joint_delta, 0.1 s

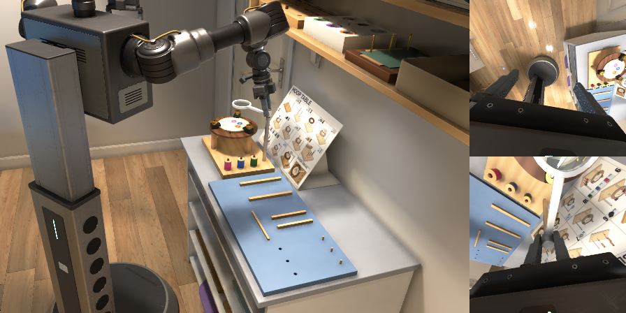R joints 107 30 -130 91 -70 4 46, 573 -360 248, 6 -25 -97, 98 22 0, 23. L joints 143 31 -117 122 -69 39 -157, 420 222 499, 0 0 -100, 42 -91 0, 110. Torso joints 846. Base. Camera -809 -1058 930, 74 45 -50, 54 -84 5

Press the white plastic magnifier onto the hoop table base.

R489499499494507493499477 L500500500499500500500500 B500500500
